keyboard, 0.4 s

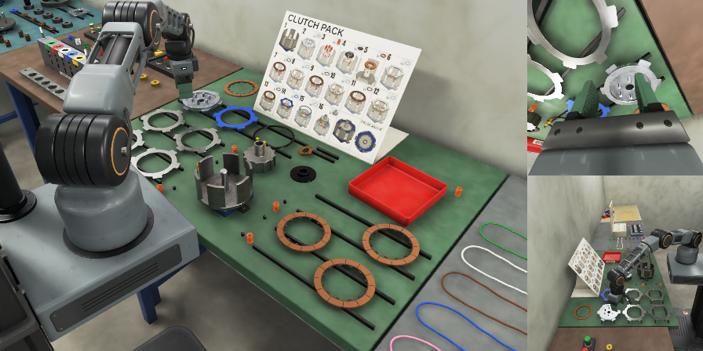R -239 628 1208, 0 100 1, -31 -1 95, 57. Base. Camera 703, 0 62 78, 100 1 0

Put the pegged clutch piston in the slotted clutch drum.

B 53 0 0.0
